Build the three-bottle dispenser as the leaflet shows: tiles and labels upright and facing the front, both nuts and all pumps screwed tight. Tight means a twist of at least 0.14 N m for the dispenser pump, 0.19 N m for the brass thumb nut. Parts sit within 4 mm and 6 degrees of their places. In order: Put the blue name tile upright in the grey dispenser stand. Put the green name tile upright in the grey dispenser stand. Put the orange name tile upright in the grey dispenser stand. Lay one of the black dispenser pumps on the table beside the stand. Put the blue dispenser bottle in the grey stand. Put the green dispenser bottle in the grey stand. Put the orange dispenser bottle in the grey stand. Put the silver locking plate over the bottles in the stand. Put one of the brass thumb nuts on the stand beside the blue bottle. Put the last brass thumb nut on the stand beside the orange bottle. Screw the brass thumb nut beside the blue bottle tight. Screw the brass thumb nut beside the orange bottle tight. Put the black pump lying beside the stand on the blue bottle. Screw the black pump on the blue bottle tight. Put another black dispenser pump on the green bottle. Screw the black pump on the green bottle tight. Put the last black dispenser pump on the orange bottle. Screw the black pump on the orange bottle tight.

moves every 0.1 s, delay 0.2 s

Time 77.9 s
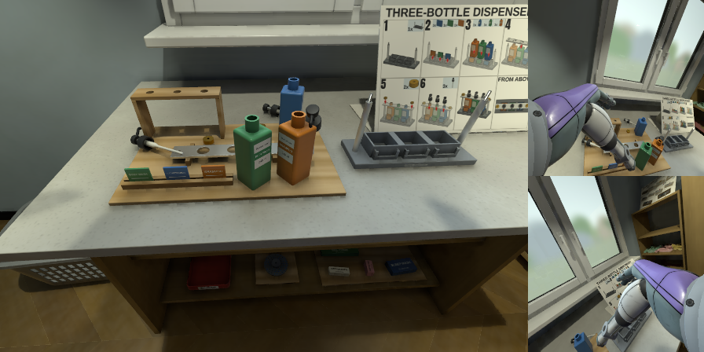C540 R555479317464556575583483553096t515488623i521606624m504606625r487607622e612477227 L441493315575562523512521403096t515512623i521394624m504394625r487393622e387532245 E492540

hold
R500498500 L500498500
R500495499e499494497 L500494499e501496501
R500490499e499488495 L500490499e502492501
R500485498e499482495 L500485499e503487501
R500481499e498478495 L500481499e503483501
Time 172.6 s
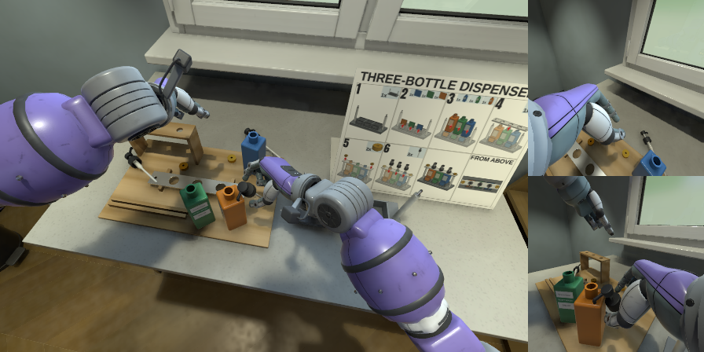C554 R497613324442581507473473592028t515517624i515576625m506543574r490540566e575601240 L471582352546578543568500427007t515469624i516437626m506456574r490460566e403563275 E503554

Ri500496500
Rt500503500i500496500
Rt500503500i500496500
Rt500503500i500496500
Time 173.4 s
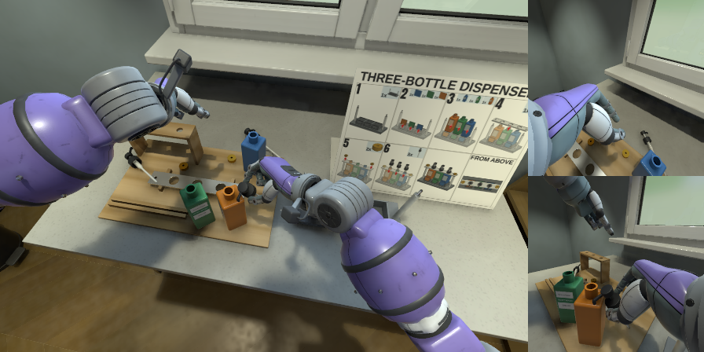C554 R497613324442581507473473592016t515525624i515569625m506543574r490540566e575601240 L471582352546578543568500427007t515469624i516437626m506456574r490460566e403563275 E503554

Rt501516496i502484495
Rt501516496m500500497r500500497
Rt501517496i501485496m500500497r500500497
Ri502485496m500500497
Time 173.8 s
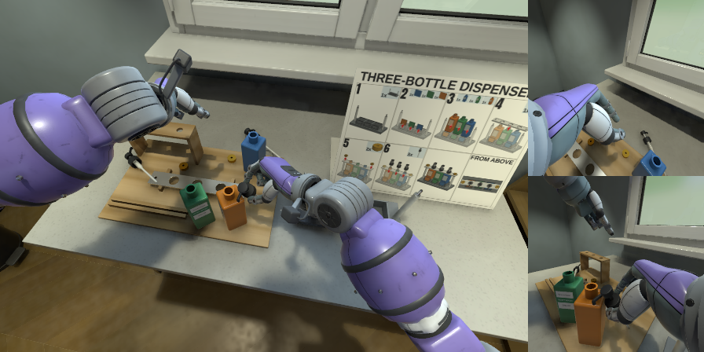C554 R497613324442581507473473592014t515526624i516566625m506543572r490540564e575601240 L471582352546578543568500427007t515469624i516437626m506456574r490460566e403563275 E503554

Rm500500497r500500497
Rm500500497r500501497
hold
R501498500i502484495m500500497r500501498
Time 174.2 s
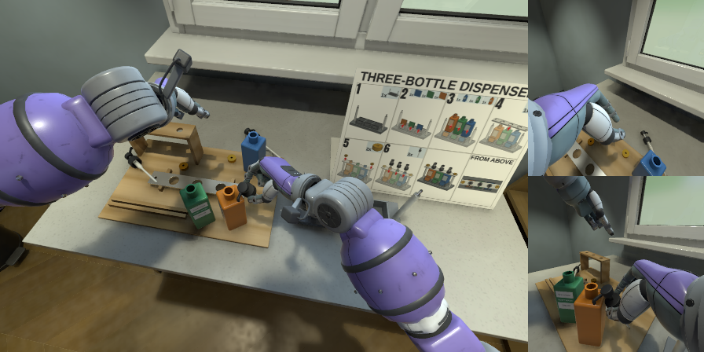C554 R497613324442581507473473592013t515527624i515567625m506543568r490540560e575601240 L471582352546578543568500427007t515469624i516437626m506456574r490460566e403563275 E503554

R501495501
R503491500500500499500
R505487497500500498500m500501498r500501499
R509486492499501495500
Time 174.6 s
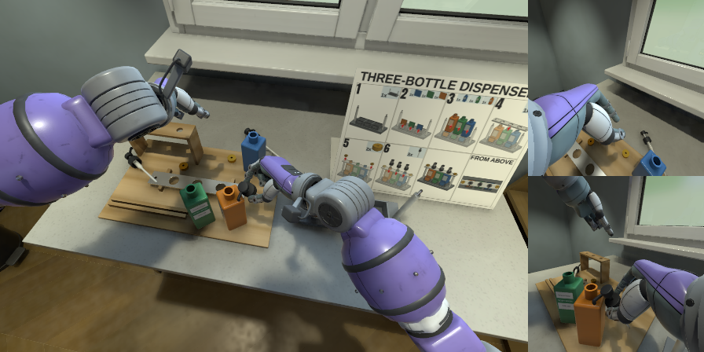C554 R497612324442581507473473592013t515527624i515567625m506543565r490541557e575601241 L471582352546578543568500427007t515469624i516437626m506456574r490460566e403563275 E503554

R511486486498501491500
R513490479497502487500
R515494473497502484500
R516498469497503482500
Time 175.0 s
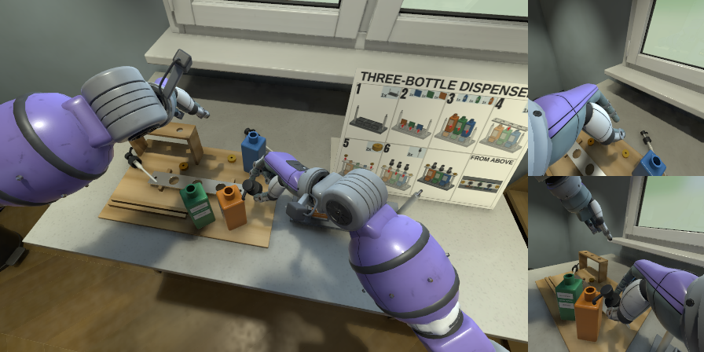C554 R501606321448585506472476593014t515527624i515567625m506544563r490542557e576600241 L471582352546578543568500426007t515469624i516437626m506456574r490460566e403563275 E503554

R516499468496503482500
R514502472496503482500
R511507478496502481500
R509511482496502481500
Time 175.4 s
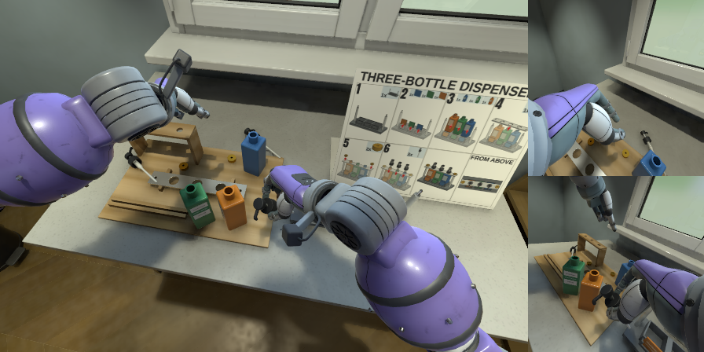C554 R508605308470595504472487595014t515527624i515567625m506544563r490542557e578600239 L471582353547577543568500426007t515469624i516437626m506456574r490460566e403563275 E503554

R510512484496503482500
R514513484496503482500
R519514484496503481500
R522518487496502482500
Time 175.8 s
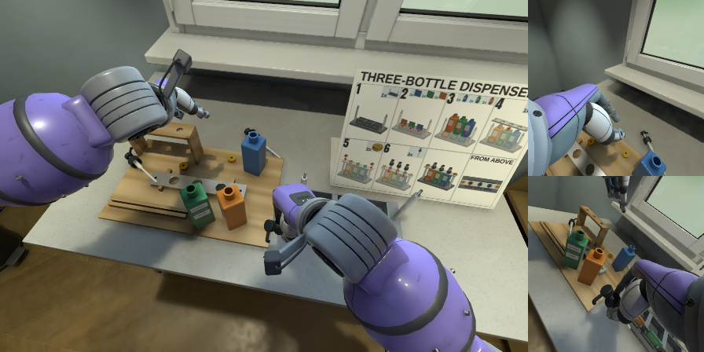C554 R514609300496600500474499597014t515527624i515567625m506544563r490542557e576600241 L471582352546578543568500427007t515469624i516437626m506456574r490460566e403563275 E503554

R523522492496502482500e508496502
R521527496496503482500e506497503
R518529501497503482500
R516529503497503483500
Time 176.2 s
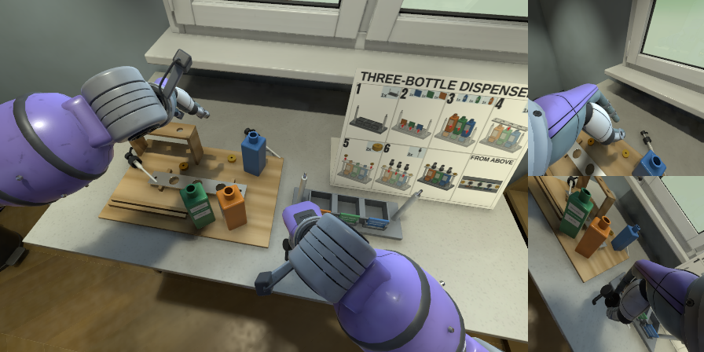C554 R524617294523597495479510597014t515527624i515567625m506544563r490542557e578600241 L471582353546578543568500427007t515469624i516437626m506456574r490460566e403563275 E503554

R514525504497502485500
R511519503498501489500
R507513502499501493500
R504507501499501496500
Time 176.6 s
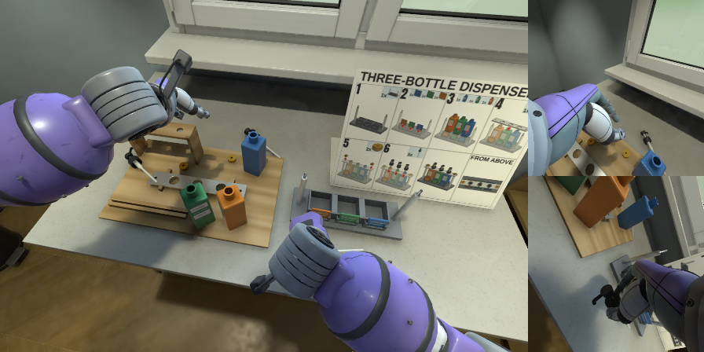C554 R532628295546588489487519597014t515527624i515567625m506544563r490542557e578599243 L471582353546578543568500427007t515469624i516437626m506456574r490460566e403563275 E503554

R501503500
hold
hold
hold
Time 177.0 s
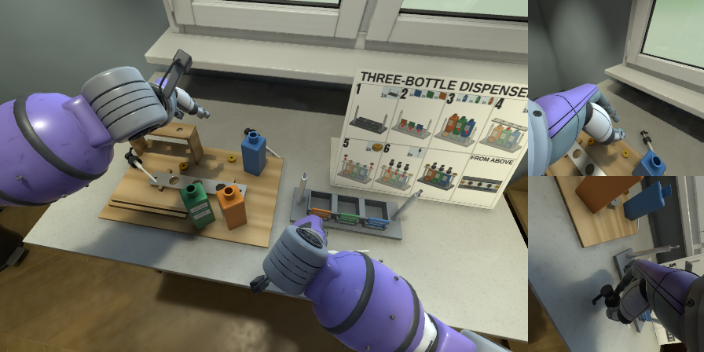C554 R535632296552584487490521597014t515527624i515567625m506544563r490542557e577599243 L471582353546578543568500427007t515469624i516437626m506456574r490460566e403563275 E503554

hold
R500501500
R500503500
R500506500
R500508500
R500508500
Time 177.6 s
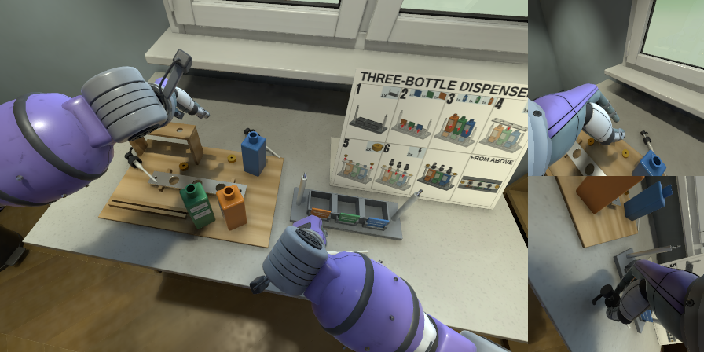C554 R534632295552585487490521597014t515527624i515567625m506544563r490542557e577600243 L471582353546578543568500427007t515469624i516437626m506456574r490460566e403563275 E503554

R500508500
R500506500
R500504500
R500502500
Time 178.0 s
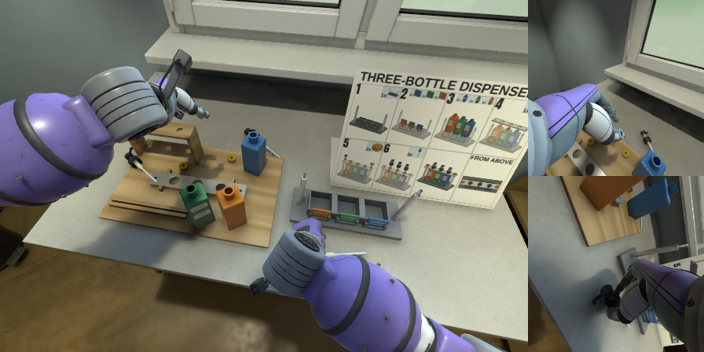C554 R534636296552585487490521597014t515527624i515567625m506544563r490542557e577600242 L471582353546578543568500427007t515469624i516437626m506456574r490460566e403563275 E503554

hold
hold
R500500500500500501500t502512497i502488497r500501499
Rt500504499i500496499r500501500
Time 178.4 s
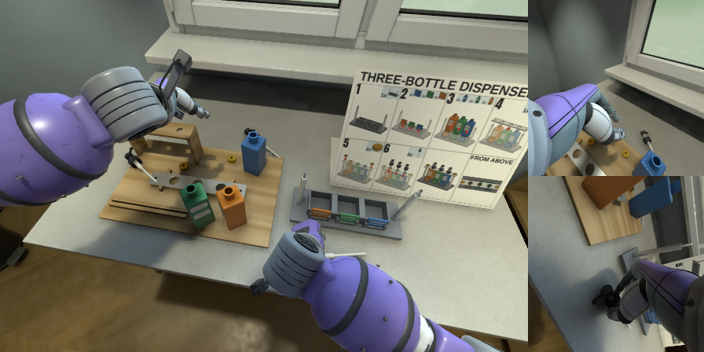C554 R534637296552585487490521597014t515527624i515567625m506544563r490542557e577600242 L471582353546578543568500427007t515469624i516437626m506456574r490460566e403563275 E503554

Rt500499500i500501500r500499500
Rt500499500i500501500r500499501
Rt500498500i500502500
R501499500t500498500i500502500
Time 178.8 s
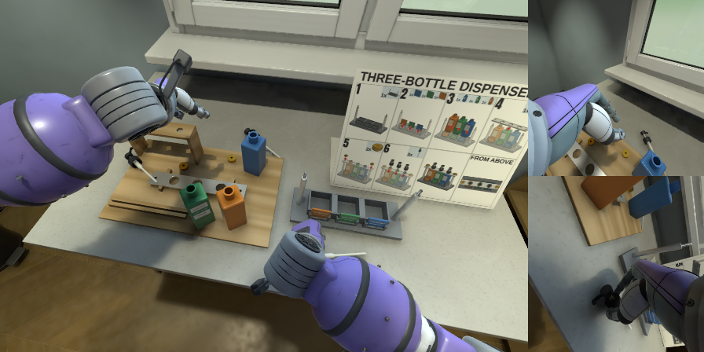C554 R534637296551585487490521597016t515526624i515568625m506544563r490543556e577600241 L471582353546578543568500427007t515469624i516437626m506456574r490460566e403563275 E503554

R501496500t500494500i500506500m500500502r500500501
R500491500500500499500t500491500i500508500m500499506r500499505
R499483500r500498506
R499479500m500500506r500499506e500498509
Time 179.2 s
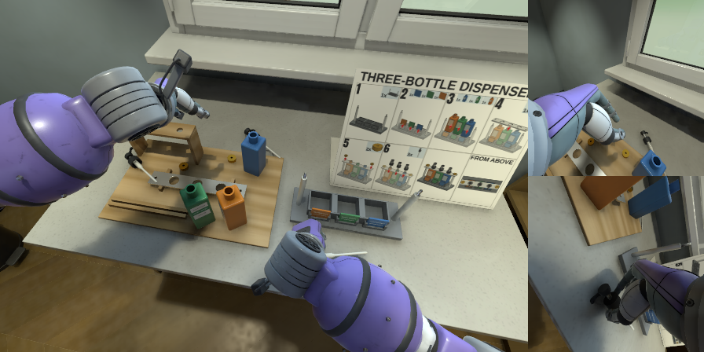C554 R535636295551585487490521597020t515523624i515571625m506544563r490542557e578600241 L471582353546578543568500427007t515469624i516437626m506456574r490460566e403563275 E503554

R500482500m500500506r500499504
R501487500r500500503
R500493500500500500500m500500503
hold
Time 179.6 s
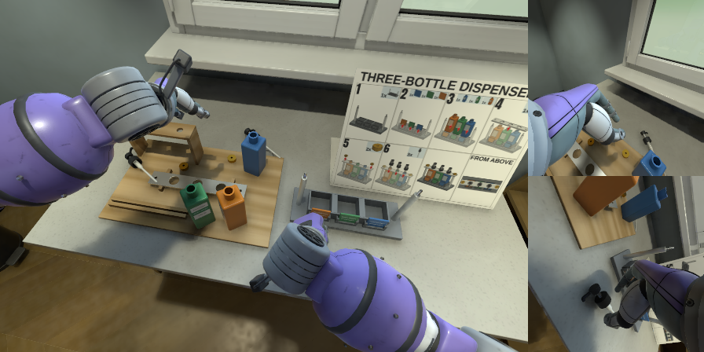C554 R535629296552585487490521597030t515515624i515578625m506543571r490540564e577599244 L471582353546577543568500427007t515469624i516437626m506456574r490460566e403563275 E503554

hold
hold
R502496500501501501500
R505491501502502503500
R510485501503504505500
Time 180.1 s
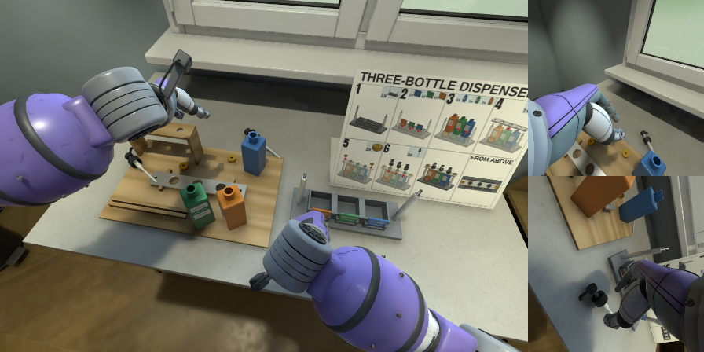C554 R535627296552585487490521597031t515515624i515578625m506543574r490540566e577599245 L471582353546578543568500427007t515469624i516437626m506456574r490460566e403563275 E503554

R514478502504506507500
R517471503505508509500e500503485
R521466506506510511500e490508478
R521468515507511512500e489506489
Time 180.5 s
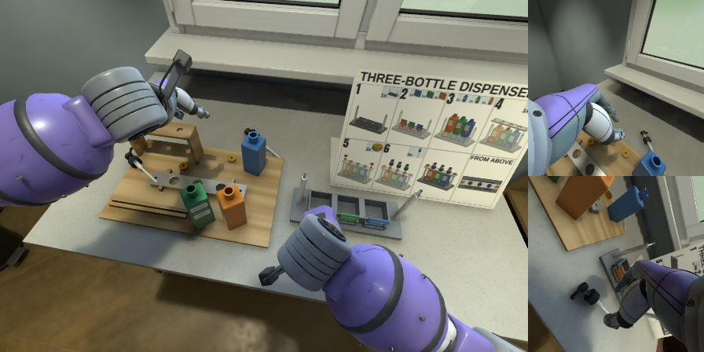C554 R538621296545589489494516599031t515515624i515578625m506543574r490540566e580598244 L471582353547577543568500426007t515469624i516437626m506456574r490460566e403563275 E503554

R519472526507511512500
R520471532507511512500
R524468532507511512500
R530465528508511512500
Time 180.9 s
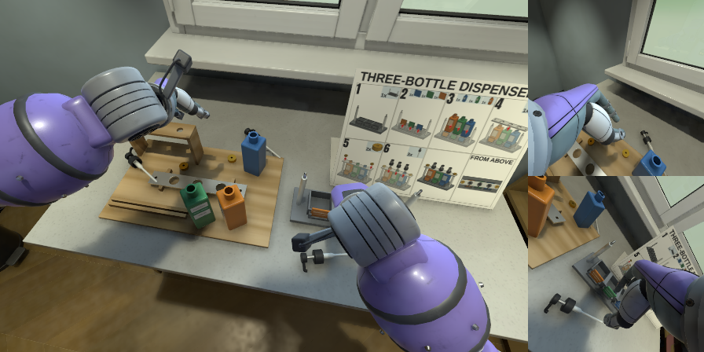C554 R546608303526596492507507600031t515515624i515578625m506543574r490540566e577600240 L471582353547577543568500426007t515469624i516437626m506456574r490460566e403563275 E503554

R536464524508511512500
R544467517508511513500
R550473509508511513500
R554481499508511512500
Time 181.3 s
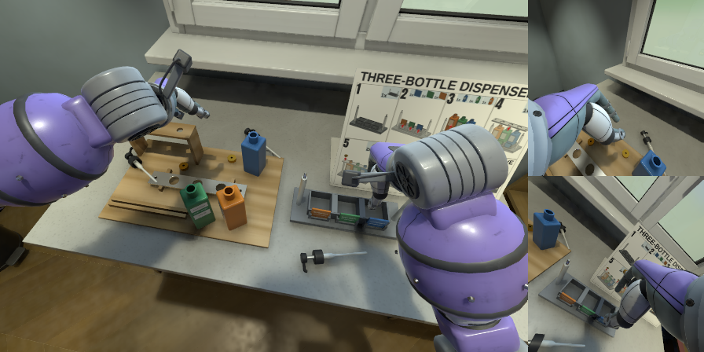C554 R557593315507600499522499597031t515515624i515578625m506543574r490540566e577598248 L471582353547577543568500426007t515469624i516437626m506456574r490460566e403563275 E503554

R554488492508511512500
R550494485507511512500
R545496481507512512500e506503472
R539496480507512512500e512500467
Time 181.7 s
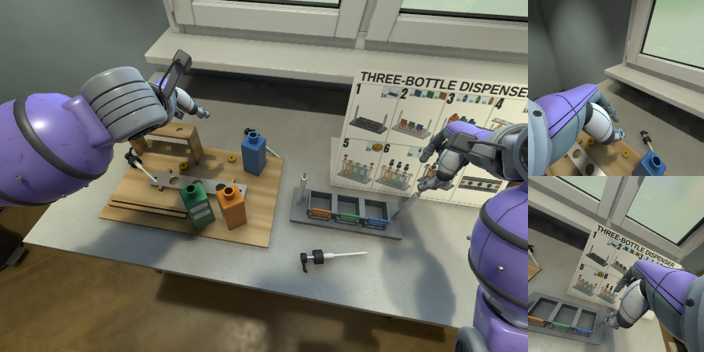C554 R578585316489599511538495592031t515515624i515578625m506543574r490540566e581598244 L471582353547577543568500426007t515469624i516437626m506456574r490460566e403563275 E503554

R533495481507511512500e513498467
R534497488508511513500e506499478
R538498496508511513500e499501492
R541500502507511512500e498501504
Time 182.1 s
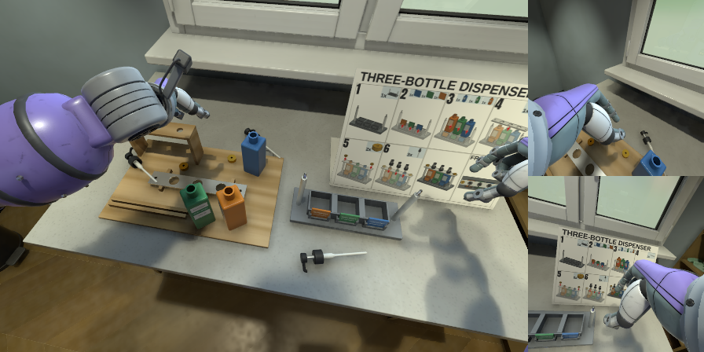C554 R594583309473593524553494584031t515515624i515578625m506543574r490540566e585598232 L471582353547577543568500426007t515469624i516437626m506456574r490460566e403563275 E503554

R542501505506511512500
R536502506505509510500
R530501505505508508500
R520500503504505505500
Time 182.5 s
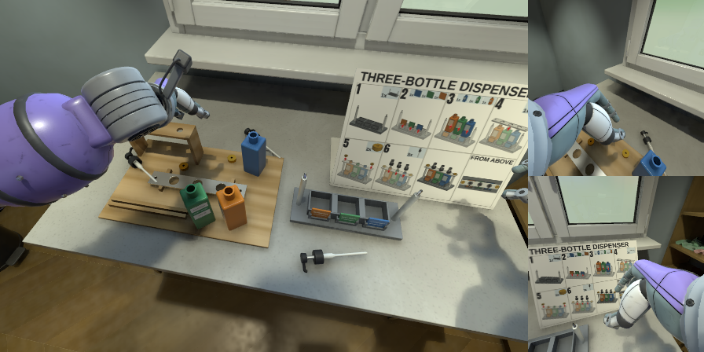C554 R611582310461584538567497574031t515515624i515578625m506543574r490540566e585598231 L471582352546578543568500426007t515469624i516437626m506456574r490460566e403563275 E503554

R513500502502503503500
R506500501501502501500
hold
hold
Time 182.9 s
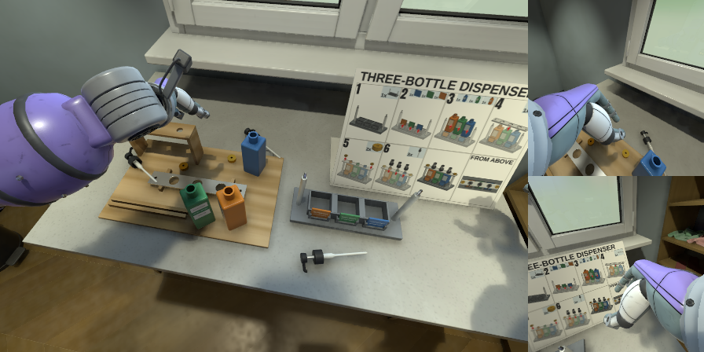C554 R620582311457578546573500569031t515515624i515578625m506543574r490540566e587597234 L471582353546578543568500427007t515469624i516437626m506456574r490460566e403563275 E503554

R500500500
hold
B502496500
B507489500
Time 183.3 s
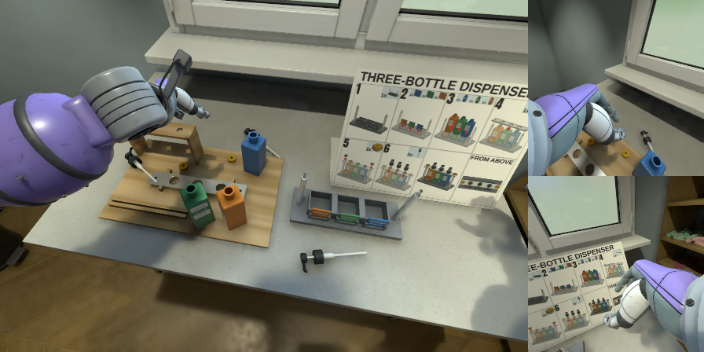C554 R621582312457577546573500568031t515515624i515578625m506543574r490540566e586597234 L471582353546578543568500427007t515469624i516437626m506456574r490460566e403563275 E503554

B512481501
B515474501
B518470501
B519468501
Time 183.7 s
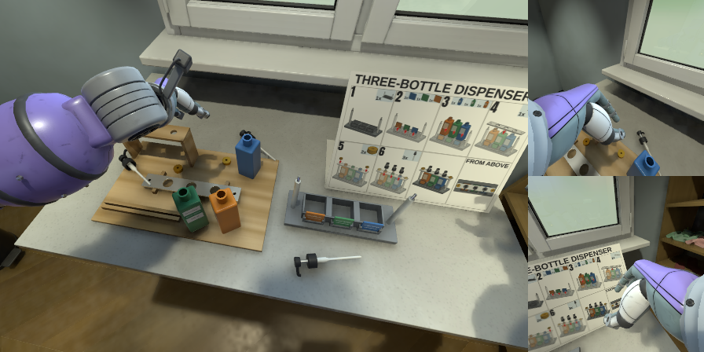C554 R621582311457578547573499568031t515515624i515578625m506543574r490540566e585597233 L471582353547577543568500426007t515469624i516437626m506456574r490460566e402563274 E503554

B519468501
B517471501
B515475500
B511482500
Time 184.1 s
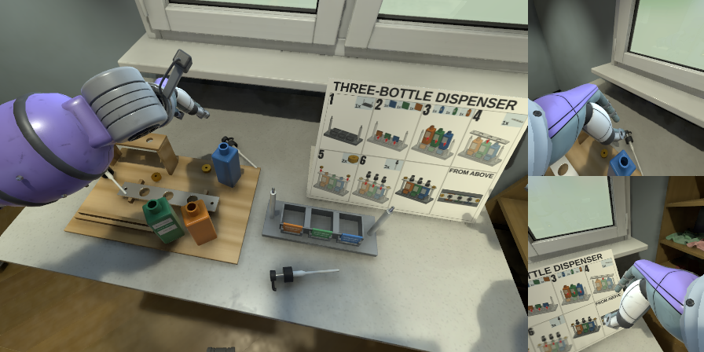C554 R621582312457578546573500568031t515515624i515578625m506543574r490540566e585597233 L471582352546578543568500427007t515469624i516437626m506456574r490460566e401563274 E503554

B507489500
hold
hold
hold
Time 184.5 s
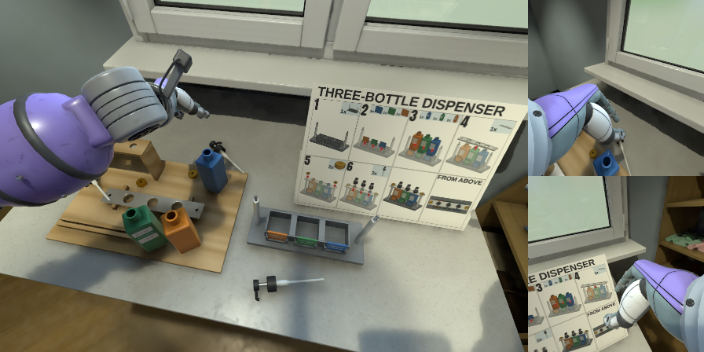C554 R621582312457578546573500568031t515515624i515578625m506543574r490540566e586597234 L470582352546578543568500427007t515469624i516437626m506456574r490460566e402563274 E503554

hold
hold
hold
hold
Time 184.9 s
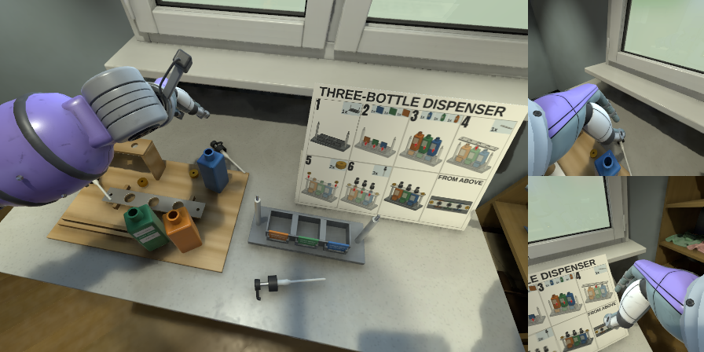C554 R621582312457578546573500568031t515515624i515578625m506543574r490540566e587597234 L471582353546578543568500427007t515469624i516437626m506456574r490460566e403563275 E503554

hold
Le505510497
Le512523493
Le517531491
L500500500e521532491
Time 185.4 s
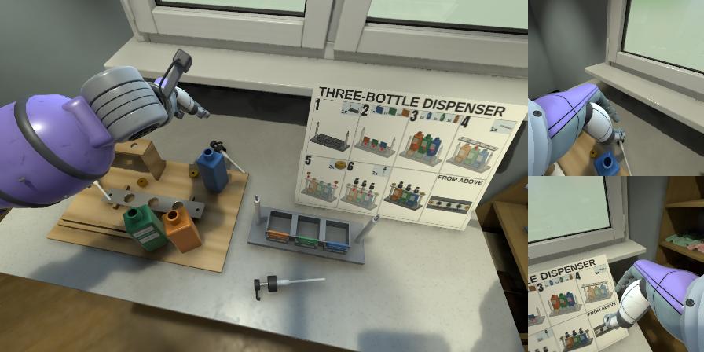C554 R621582312457578546573500568031t515515624i515578625m506543574r490540566e586597234 L471582353547578543568500426007t515469624i516437626m506456574r490460566e403564274 E503554

Le524532490
Le527531490
Le531530490
Le534529490
